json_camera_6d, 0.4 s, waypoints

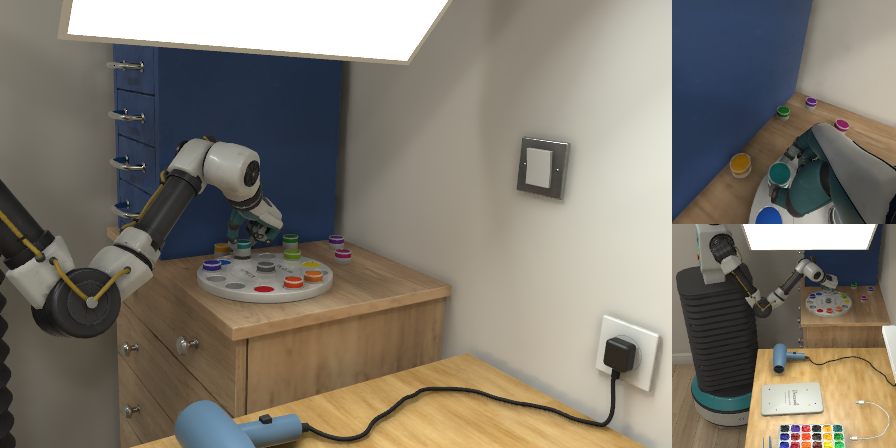R -175 34 1233, -39 75 53, 71 -13 70, 15, tips 15 26 124, 15 67 125, 7 45 63, -10 42 56, -22 42 51. Base. Camera 377, 5 -97 -23
{"arm": {"position": [-0.175, 0.034, 1.233], "rotation": [-0.593, -0.646, 0.480, 0.705, -0.129, 0.697], "gripper": 0.015, "thumb": [0.015, 0.026, 0.124], "index": [0.015, 0.067, 0.125], "middle": [0.007, 0.045, 0.063], "ring": [-0.010, 0.042, 0.056], "little": [-0.022, 0.042, 0.051]}, "base": [0.000, 0.000, 0.000]}

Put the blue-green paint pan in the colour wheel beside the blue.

{"arm": {"position": [-0.175, 0.040, 1.234], "rotation": [-0.592, -0.647, 0.481, 0.708, -0.131, 0.694], "gripper": 0.000, "thumb": [0.016, 0.041, 0.120], "index": [0.017, 0.054, 0.122], "middle": [0.007, 0.045, 0.063], "ring": [-0.010, 0.041, 0.056], "little": [-0.022, 0.042, 0.051]}, "base": [0.000, 0.000, 0.000]}
